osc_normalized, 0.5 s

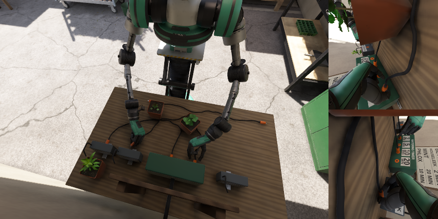R 585 -148 13, 68 -30 -67, 41 91 1, 4, tips 15 32 125, 15 60 126, 7 43 75, -10 40 66, -22 39 60. L 596 193 45, 78 7 -63, -1 99 10, 20, tips 15 -22 124, 15 -71 126, 6 -43 74, -10 -40 66, -21 -40 59. Base. Camera 795 106 837, -48 -15 -86, -24 97 -3

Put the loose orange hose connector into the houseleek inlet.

[-0.004, 0.002, 0.039, -0.005, -0.003, 0.007, 1.00, 0.016, 0.122, -0.050, 0.021, -0.110, -0.056, 0.001, 0.001, -0.036, 0.000, 0.000, -0.031, 0.004, 0.000, -0.022, 0.000, 0.000, 0.000, 0.000, 0.000, 0.000, 0.59, 0.000, 0.000, 0.000, 0.000, 0.000, 0.000, 0.000, 0.000, 0.000, 0.000, 0.000, 0.000, 0.000, 0.000, 0.000, 0.000, 0.000, 0.000]
